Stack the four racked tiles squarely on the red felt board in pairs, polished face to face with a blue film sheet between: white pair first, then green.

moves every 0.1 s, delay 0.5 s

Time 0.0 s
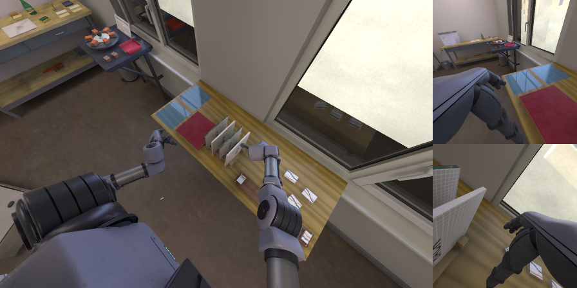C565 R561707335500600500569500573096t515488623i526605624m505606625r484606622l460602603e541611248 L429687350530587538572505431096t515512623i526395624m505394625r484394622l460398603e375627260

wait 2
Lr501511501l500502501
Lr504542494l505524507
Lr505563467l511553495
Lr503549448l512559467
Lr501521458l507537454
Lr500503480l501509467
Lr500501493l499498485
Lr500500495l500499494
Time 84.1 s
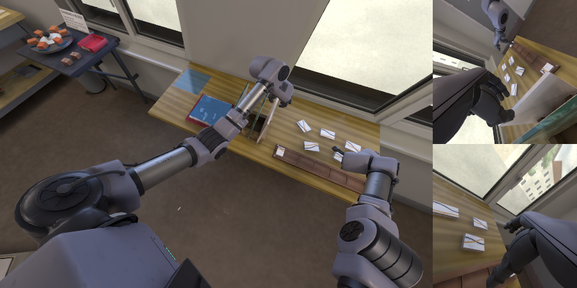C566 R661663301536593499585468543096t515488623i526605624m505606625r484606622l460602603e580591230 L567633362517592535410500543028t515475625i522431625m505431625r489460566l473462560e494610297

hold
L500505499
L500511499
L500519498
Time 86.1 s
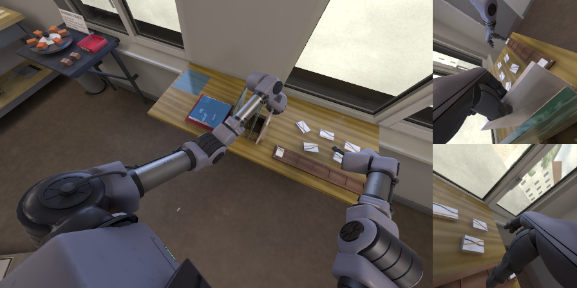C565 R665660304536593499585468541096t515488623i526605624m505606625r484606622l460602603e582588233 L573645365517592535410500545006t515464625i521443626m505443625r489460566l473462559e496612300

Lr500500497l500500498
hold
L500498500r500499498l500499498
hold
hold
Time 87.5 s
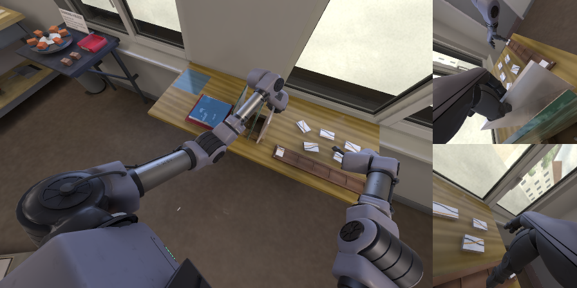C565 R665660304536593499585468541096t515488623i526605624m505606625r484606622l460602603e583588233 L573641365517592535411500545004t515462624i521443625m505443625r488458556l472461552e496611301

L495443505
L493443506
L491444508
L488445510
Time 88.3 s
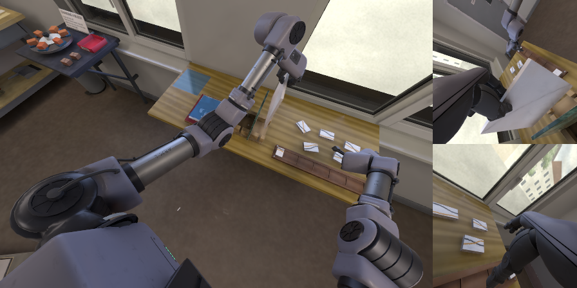C565 R665660304536593499585468541096t515488623i526605624m505606625r484606622l460602603e582588233 L570599367517592535410500545004t516462624i521443625m505444625r488458556l472461552e501594308

L469466524500487499500
L467476525500484499500
L466483526501482500500
L466493527501481500500
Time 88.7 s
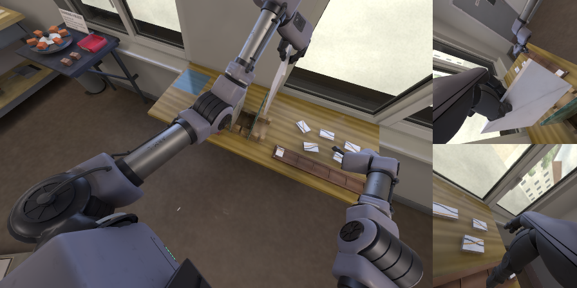C565 R665660304536593499585468541096t515488623i526605624m505606625r484606622l460602603e582588233 L563579373517592535410500543004t516462624i521443625m505444625r488458556l472461552e500580314

L465499528500480500500
L465506528500480500500
L466509527501480500500
L469515525501481500500
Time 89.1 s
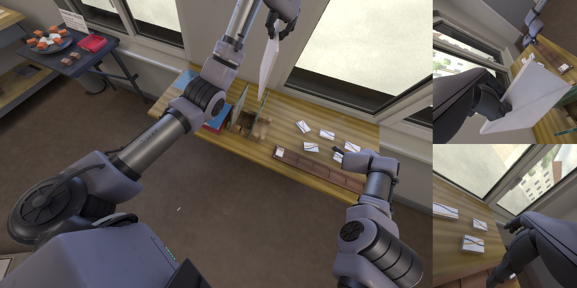C565 R665660304536593499585468541096t515488623i526605624m505606625r484606622l460602603e582588233 L549567383510592537403501524004t516462624i521443625m505444625r488458556l472461552e494573320

L470519524500481500500
L471523524500481500500
L473525523501481500500
L474528521501480500500
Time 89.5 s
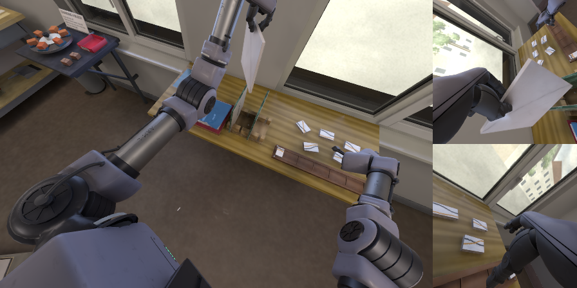C565 R665660304536593499585468541096t515488623i526605624m505606625r484606622l460602603e582588233 L534569395499592539400501496004t516462624i521443625m505444625r488458556l472461552e488576324

L476530519501480500500
L478533518500480500500
L480535517500481500500
L483537516501481500500
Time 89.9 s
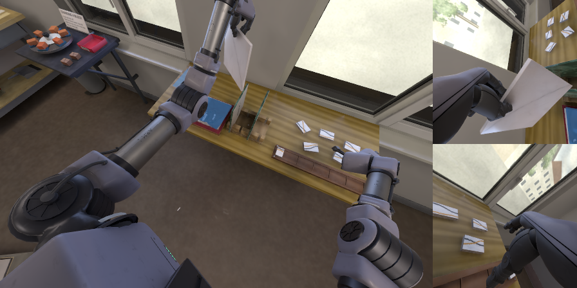C565 R665660304536593499585468541096t515488623i526605624m505606625r484606622l460602603e582588233 L521579405489592537405501469004t516462624i521443625m505444625r488458556l472461552e482584326

L485538514501480500500
L488539512501480500500
L491539510501481500500
L493540508500482500500
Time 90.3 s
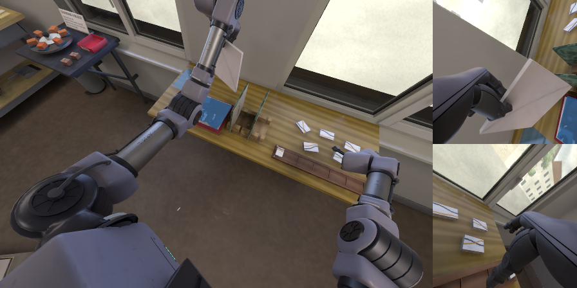C565 R665660304536593499585468541096t515488623i526605624m505606625r484606622l460602603e582588233 L511593413479592532418501443004t516462624i521443625m505444625r488458556l472461552e477594326

L496539506500484500500
L498533504501488500500
L499527502501492500500t504465482i498521490m500516491r500499500l500499499
L500520502
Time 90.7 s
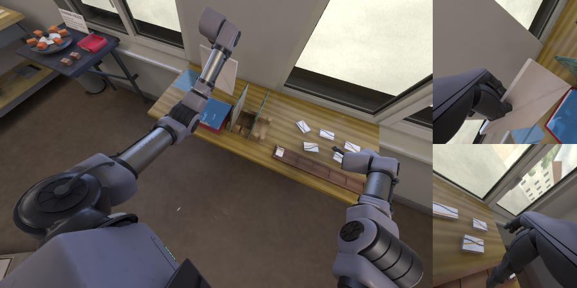C565 R665660304536593499585468541096t515488623i526605624m505606625r484606622l460602603e582588233 L504611418471592526437502422004t516462624i521443625m505444625r488458556l472461552e474602323

L501515502
L501508501
L501504501
hold
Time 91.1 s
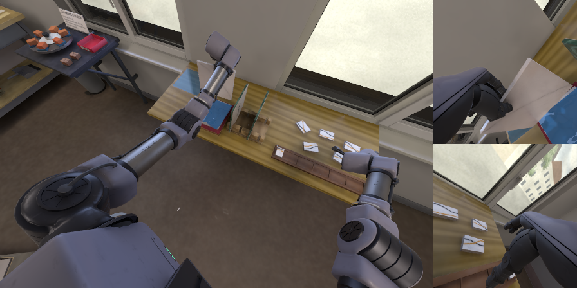C565 R665660304536593499585468541096t515488623i526605624m505606625r484606622l460602603e582588233 L502628420466592519454502411004t516462624i521443625m505444625r488458556l472461552e475607320

hold
hold
hold
hold
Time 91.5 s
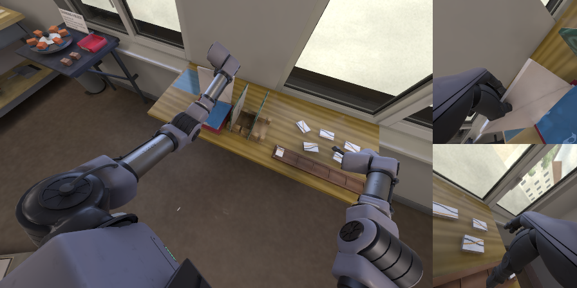C565 R665660304536593499585468541096t515488623i526605624m505606625r484606622l460602603e582588233 L502635420466592519456502410004t516462624i521443625m505444625r488457556l472460551e474609319

hold
L501496502
hold
hold
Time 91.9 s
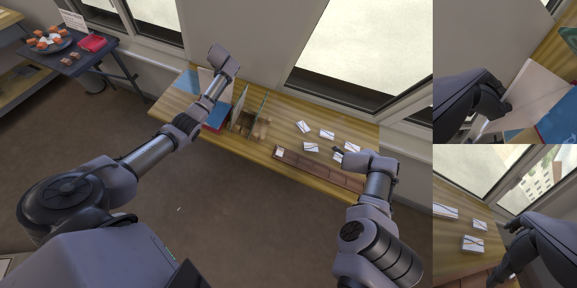C565 R665660304536593499585468541096t515488623i526605624m505606625r484606622l460602603e582588233 L502635420466592519456502410004t516462624i521443625m505444625r488457556l472460551e474609319

hold
L501498501500501500500
L501501501501502500500
L500505500502504499500
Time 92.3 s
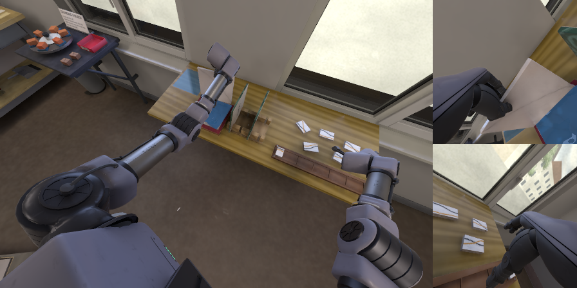C565 R665660304536593499585468541096t515488623i526605624m505606625r484606622l460602603e582588233 L502635420466592519456502410004t516462624i521443625m505444625r488457556l472460551e474609319

L499507497503506499500
L496506490507505497500
L493504483510503495500t503466482i498522490
L488504475513502494500
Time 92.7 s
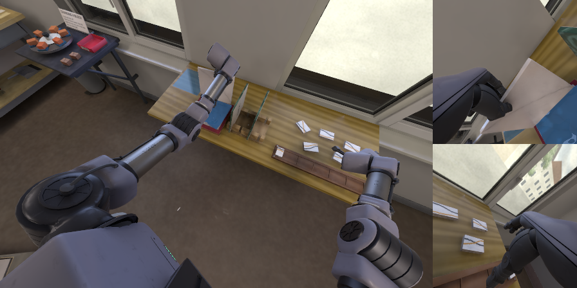C565 R665660304536593499585468541096t515488623i526605624m505606625r484606622l460602603e582588233 L502636420466592519455502411004t516462624i521443625m505444625r488457556l472460551e474609319

L485503471516501493500
L484503468516500492500
L484505468516500492500
L484508468516500492500
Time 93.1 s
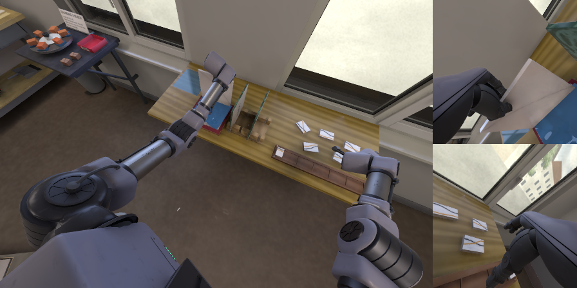C565 R665660304536593499585468541096t515488623i526605624m505606625r484606622l460602603e582588233 L501640417470591528449510414004t516462624i521443625m505444625r488457556l472460551e470617316

L484511468516500492500
L485512469516500493500
L486513470515500493500
L486516470515500492500
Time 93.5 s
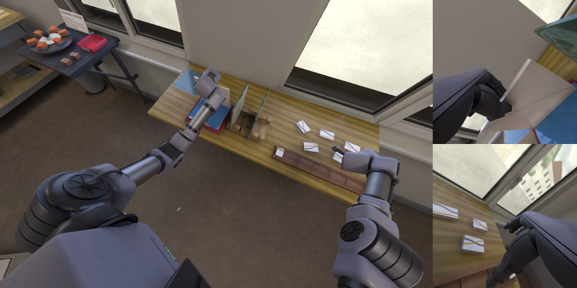C565 R665660304536593499585468541096t515488623i526605624m505606625r484606622l460602603e582588233 L495642406480586547451533419004t515462624i521443626m505443625r488457556l472460551e455635302

L486518472515500492500
L486521473513499493500
L488523475510499493500
L489524478506498493500
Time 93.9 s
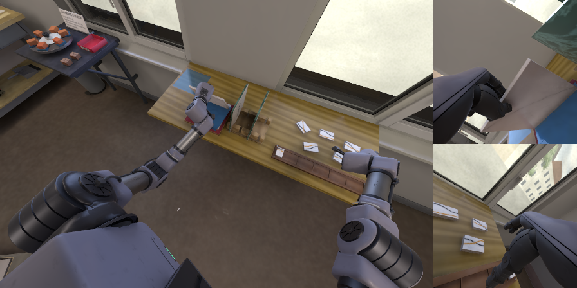C565 R665660304536593499585468541096t515488623i526605624m505606625r484606622l460602603e582588233 L489647393489574566456555430004t515462624i521443625m505443625r488457556l472460551e438645285

L490525481503497493500
L491527484500496493500
L492529485499496493500t505464481i498520490
L493529487498497493500m500513493
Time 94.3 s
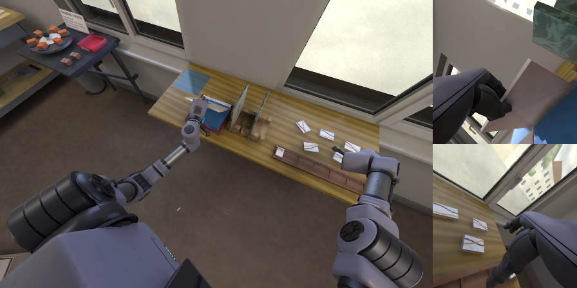C565 R665660304536593499585468541096t515488623i526605624m505606625r484606622l460602603e582588233 L484655382495561579463572442004t515462624i521443625m505444625r488457556l472460551e422647273

L494528489497497494500
L495526492497498494500t505461480i499517492
L496525495497498494500t503469487i499513494m500510496
L497523496496499496500t501488497i500505498m500504499
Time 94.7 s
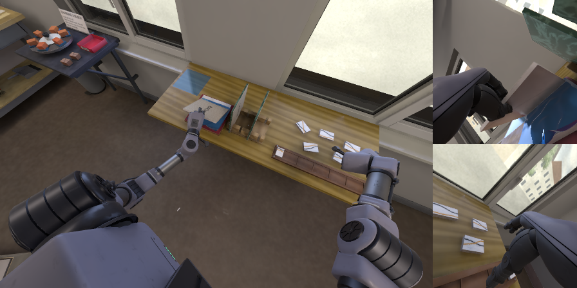C565 R665660304536593499585468541096t515488623i526605624m505606625r484606622l460602603e582588233 L480666374498559581473578443004t515464625i521445625m505446624r488457556l472460551e416647266

L498520497495499497500t500500499i500499500m500501500
L499516500t500499499m500499500
L500511501497500498500t500496499m500501500
L500508502498500499500m500499500
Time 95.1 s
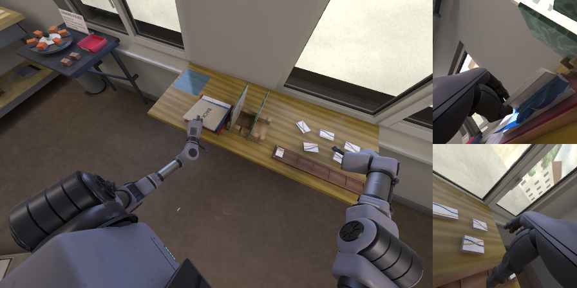C565 R665660304536593499585468541096t515488623i526605624m505606625r484606622l460602603e582588233 L478677370501558581482580443007t515467625i521445625m505444623r488457556l472460551e417648263

L500505502t500495499i500497500m500497500
L500504502t501497498i501492500m500492500r500501503l500501503
L500504500498500500500t501500498i501487500m500487501r500502506l500501504
L499502499i501488500r500503507l500501504
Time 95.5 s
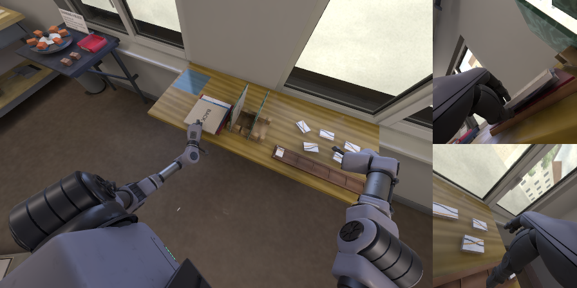C565 R665660304536593499585468541096t515488623i526605624m505606625r484606622l460602603e582588233 L477685369502561580486579440016t515474626i521443625m505444624r488457556l472460551e418648263

L498500497498500500500i501494500m500496501r500501506l500501504
L496499495497500501500i500501501r500500504l500501504
L496499493497500501500l500501504
L496499493498500500500m500501500r500500502
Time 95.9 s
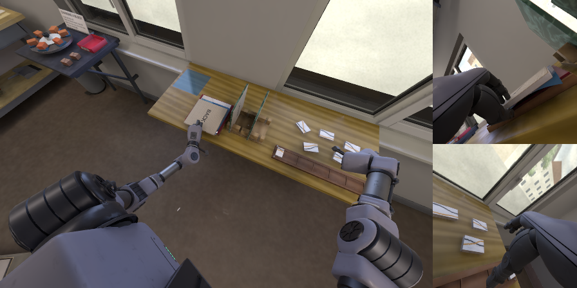C565 R665660304536593499585468541096t515488623i526605624m505606625r484606622l460602603e582588233 L477688369503561579487578439020t515472625i522438625m505438624r488458557l472460552e419648263

L496497494498500500500
L497493496
L498490498499500500500
L500490502
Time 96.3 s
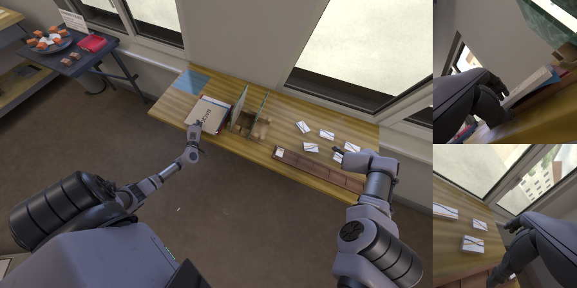C565 R665660304536593499585468541096t515488623i526605624m505606625r484606622l460602603e582588233 L476688368503564577486576437028t516474624i523430625m505431625r489460565l473462558e418648262

L501492505
L504495510
L506498513
L508500516t500499501
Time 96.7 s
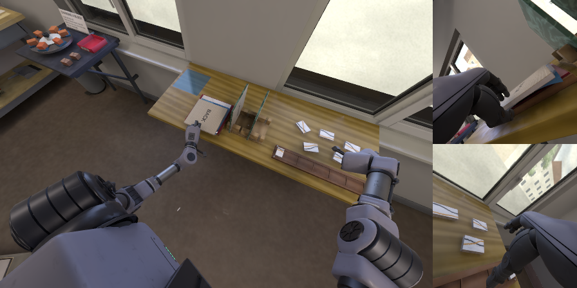C565 R665660304536593499585468541096t515488623i526605624m505606625r484606622l460602603e582588233 L475686366503566575486575435027t515474624i522432626m505432625r489460566l473462559e416648260

L509500518
L508500517
L507500514
L506500511
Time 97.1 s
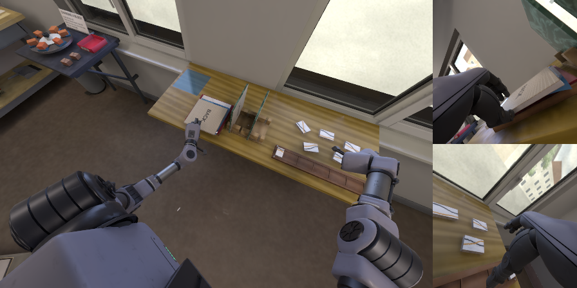C565 R665660304536593499585468541096t515488623i526605624m505606625r484606622l460602603e582588233 L476683368503566575486574435028t515475624i522432626m505432625r489460566l473462559e415647261

L505500509t501498500
hold
L501499502t501498499
L498497498
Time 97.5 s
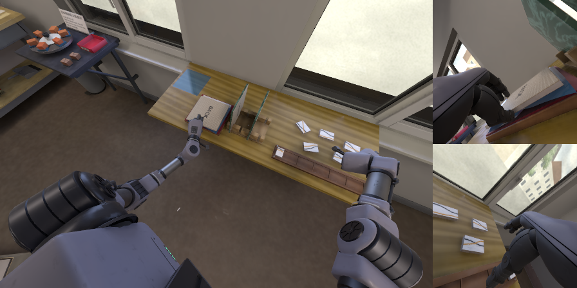C565 R665660304536593499585468541096t515488623i526605624m505606625r484606622l460602603e582588233 L479683375503566575486574435028t515475625i522432626m505432625r489460566l473462559e420648266

L497496494
L496497493
L497498493t500501500
hold
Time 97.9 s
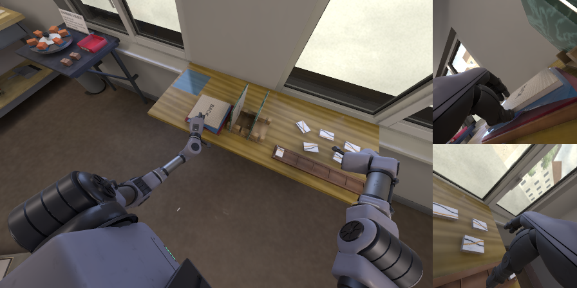C565 R665660304536593499585468541096t515488623i526605624m505606625r484606622l460602603e582588233 L480683377503566575486574434028t515474625i522432626m505432625r489460566l473462559e422648269

L500499499
hold
hold
hold
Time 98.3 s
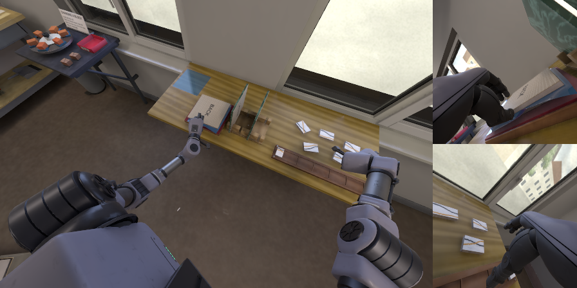C565 R665660304536593499585468541096t515488623i526605624m505606625r484606622l460602603e582588233 L479682375503566575486574434026t515473624i522432626m505432625r489460566l473462559e421648267

hold
L499501499
L499502498
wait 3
L500499501498501501500t500504500i500497499m500496500
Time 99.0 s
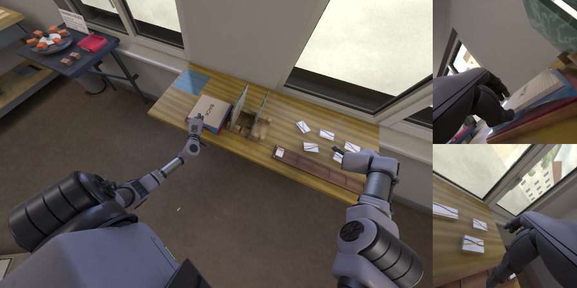C565 R665660304536593499585468541096t515488623i526605624m505606625r484606622l460602603e582588233 L479682375503566575486574435027t515474624i522432626m505432625r489460566l473462559e420648266

L500498502495502501500t500508500i501493499m500493500
L500497503492503501500t500510500i501490500m500490500
L500496504489505501500t500511500i501489500m500490500
L500496505487506502500t500511500i501490500m500489500
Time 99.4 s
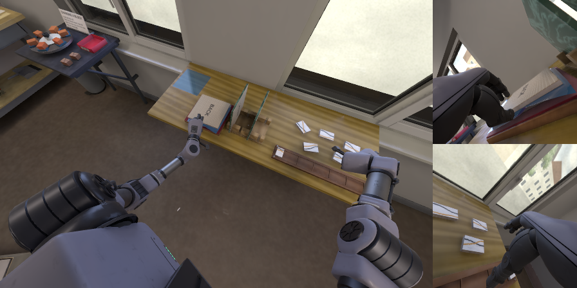C565 R665660304536593499585468541096t515488623i526605624m505606625r484606622l460602603e582588233 L479682374503566575486574435027t515474624i522432626m505432625r489460566l473462559e420648266

L500495506487506503500t500511500i501490500m500489500
L500495506487506502500t500511500i501490500m500490500
L501497506487506502500
L501499506486506503500t500504500
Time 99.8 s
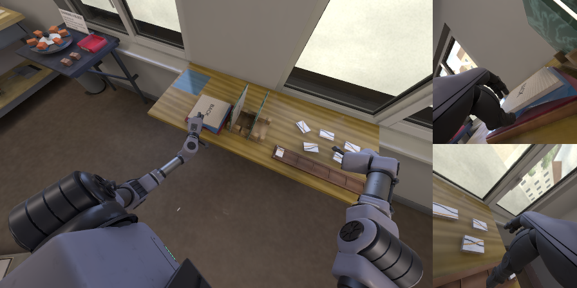C565 R665660304536593499585468541096t515488623i526605624m505606625r484606622l460602603e582588233 L479682375504572569483568429044t515482624i523423625m505423625r489460566l473462559e419648266

L503501506486506503500
L503502506486507502500
L503502507487507502500
L503502507487506502500
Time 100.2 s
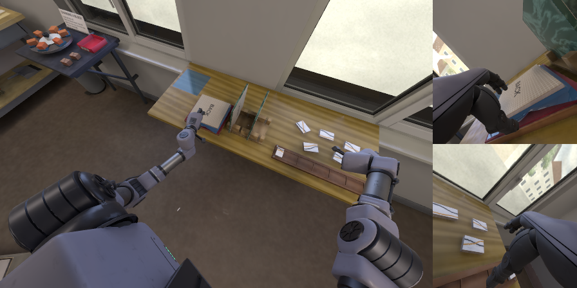C565 R665660304536593499585468541096t515488623i526605624m505606625r484606622l460602603e582588233 L479680377508584553474553419071t515496624i524410625m505410625r489460566l473462559e418647268

L504502507487505502500
L503503506490504502500
L503503506493503502500
L503503505496502501500
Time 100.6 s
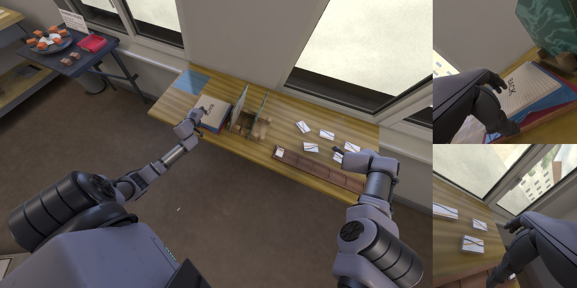C565 R665660304536593499585468541096t515488623i526605624m505606625r484606622l460602603e582588233 L480681379509593535465536414075t515499624i525408625m505409625r489460566l473462559e419646274

L503503506
L502503506
L503503507
L504501508
